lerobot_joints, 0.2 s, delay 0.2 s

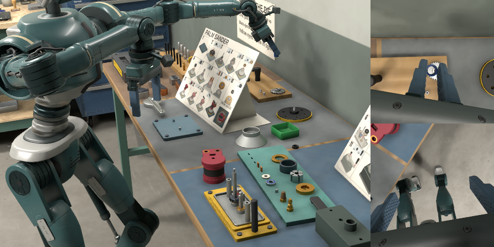R joints 105 41 -88 113 -74 97 -107, 392 -139 263, 0 0 -100, 0 -100 0, 110. L joints 84 75 -83 54 -95 60 6, 511 702 174, 44 23 -87, 45 -89 -1, 17. Torso joints 448. Base. Camera 1123 -1455 832, -39 83 -39, 91 40 -6
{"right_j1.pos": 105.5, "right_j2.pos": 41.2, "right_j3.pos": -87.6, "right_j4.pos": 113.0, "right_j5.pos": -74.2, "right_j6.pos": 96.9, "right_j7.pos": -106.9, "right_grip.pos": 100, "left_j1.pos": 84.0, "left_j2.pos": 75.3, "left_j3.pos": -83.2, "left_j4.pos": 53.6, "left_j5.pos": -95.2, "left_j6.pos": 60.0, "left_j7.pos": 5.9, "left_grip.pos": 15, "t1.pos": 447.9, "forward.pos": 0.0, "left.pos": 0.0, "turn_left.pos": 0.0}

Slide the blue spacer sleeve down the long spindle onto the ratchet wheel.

{"right_j1.pos": 105.6, "right_j2.pos": 41.1, "right_j3.pos": -87.6, "right_j4.pos": 113.2, "right_j5.pos": -74.1, "right_j6.pos": 96.9, "right_j7.pos": -106.7, "right_grip.pos": 100, "left_j1.pos": 84.0, "left_j2.pos": 75.4, "left_j3.pos": -83.2, "left_j4.pos": 53.6, "left_j5.pos": -95.0, "left_j6.pos": 60.0, "left_j7.pos": 5.7, "left_grip.pos": 0, "t1.pos": 447.9, "forward.pos": 41.5, "left.pos": -56.5, "turn_left.pos": 0.1}
